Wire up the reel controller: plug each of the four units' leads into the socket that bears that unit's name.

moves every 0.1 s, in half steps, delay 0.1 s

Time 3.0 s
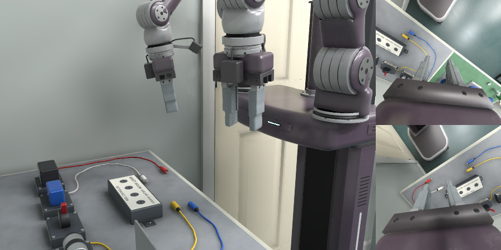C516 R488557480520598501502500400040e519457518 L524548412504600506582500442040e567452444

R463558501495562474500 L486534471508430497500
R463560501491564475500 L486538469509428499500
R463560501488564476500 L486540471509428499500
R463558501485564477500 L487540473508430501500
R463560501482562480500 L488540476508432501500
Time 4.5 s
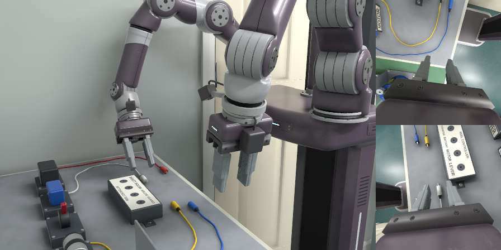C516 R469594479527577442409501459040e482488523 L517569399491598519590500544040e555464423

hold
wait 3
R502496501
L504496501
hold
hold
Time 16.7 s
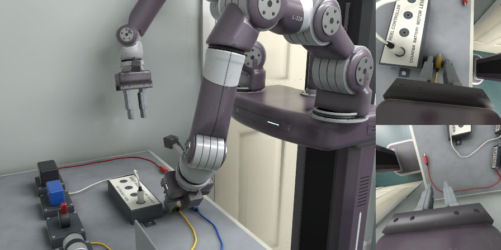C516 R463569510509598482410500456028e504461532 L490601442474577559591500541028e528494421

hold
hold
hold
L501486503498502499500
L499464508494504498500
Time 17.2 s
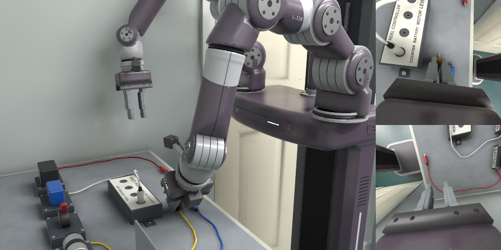C516 R463569510509598482410500456028e504461532 L491601442474577559591500541012e528494421

L494450515483514493500
L492448527466530487500
L488454536454542486500
L484458541447546488500
L481464544445544492500
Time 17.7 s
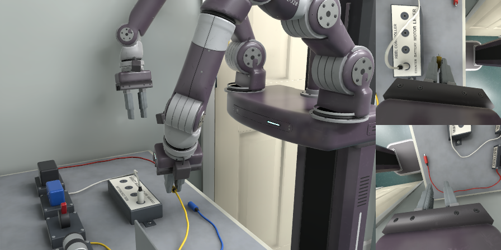C516 R463569510509598482410500456028e504461532 L489591447489589544597500523012e528481434

L480468546446544496500
L479474548445544502500
L477478547446544507500
L475482548446544511500
L473484547447544514500
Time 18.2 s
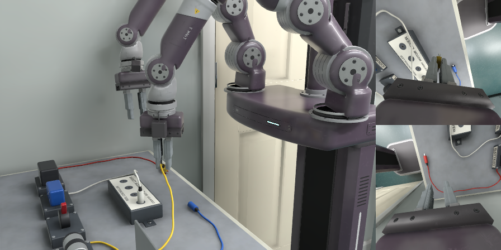C516 R463569510509598482410500456028e504461532 L484584459500600498599500483012e528474459

L470488544448544518500
L465494540448544523500
L458498531450544528500
L452502518453544531500
L448504497459542533500
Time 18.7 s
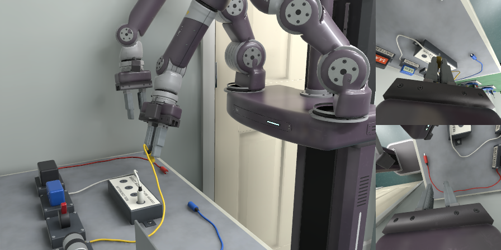C516 R463569510509598482410500456028e504461532 L474581470474587458585500447012e529478480

L447504477463540533500
Re500502500 L451506466475530525500e475532497
L457510462489516513500
L468516466
L485520477
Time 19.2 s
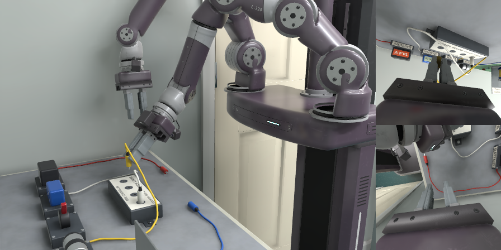C516 R463569510509598482410500456028e504461532 L461583466443565450566500425012e525486483

L498518489
L502510494
L503504497
L503502497
hold
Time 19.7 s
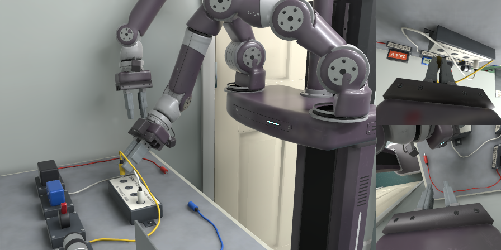C516 R463569510509598482410500456028e504461532 L458587464442565450566500425012e523490482

hold
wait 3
L503498497
hold
hold
hold
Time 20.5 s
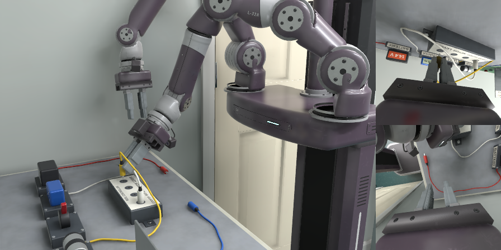C516 R463569510509598482410500456028e504461532 L458587463442565450566500425012e522490481

L503502497499500502500
L506504496499500504500
L505506498
L503504499
L503504499
L503506499
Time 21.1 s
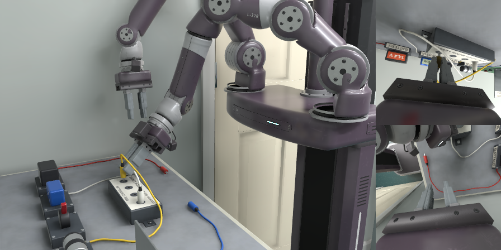C516 R463569510509598482410500456028e504461532 L459588463441563449566501425012e522491482

L503512499
L503518499
L505526498
L505534498
L505532498
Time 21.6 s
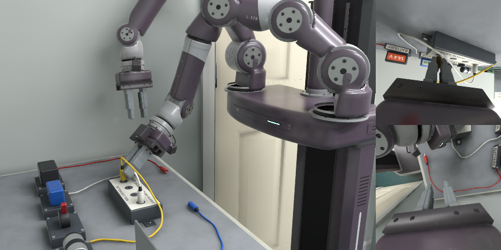C516 R463569510509598482410500456028e504461532 L458590463440562449566501425012e521494482

hold
L504512495
L504502495
L504498495
L503496497
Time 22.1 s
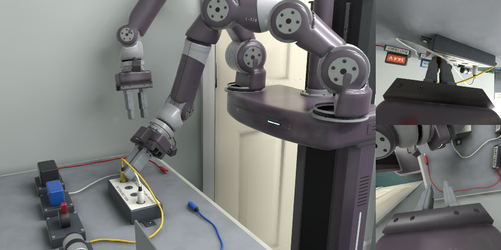C516 R463569510509598482410500456028e504462532 L459592463441562449566501424012e521494482

hold
hold
hold
L503496497498498499516
hold
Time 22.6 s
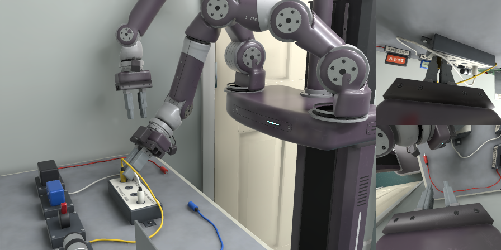C516 R463569510509598482410500456028e504461532 L459592463441564450565501424012e521494482

L503496497
hold
L506496502
L519484512503496497500
L534468518509490493500
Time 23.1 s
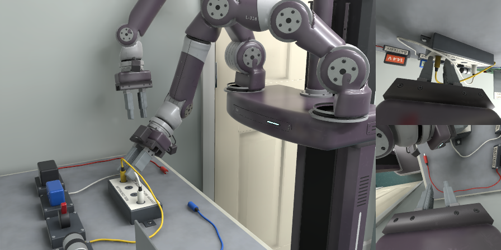C516 R463569510509598482410500456028e504461532 L459591463442564449566500425028e521493482

L546462514520476482500
L554466504532462472500
L557476492543454467500
L556482483549452468500
L553486475551452473500
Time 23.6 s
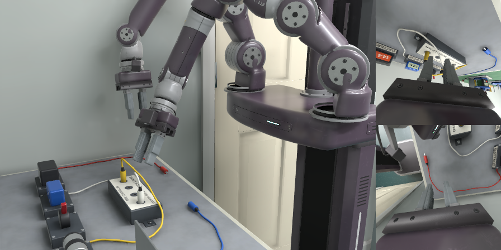C516 R463569510509598482410500456028e504461532 L472584464471585456584501446028e527481479

L552488471554454478500
L552492467555454481500
L551496464555452485500
L549498461556452490500
L548500459558452495500
